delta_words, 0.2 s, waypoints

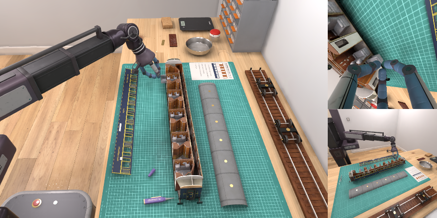R -37 710 899, 45 89 3, -49 22 84, 9, tips 0 -12 146, 11 6 147, -11 6 147. Camera 1521, 0 72 69, 100 0 0

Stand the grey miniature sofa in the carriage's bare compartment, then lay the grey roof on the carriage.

R left 7 up 13 near 6 tipaway 1 tipright 6 close 7t500503499i495497498m505497498
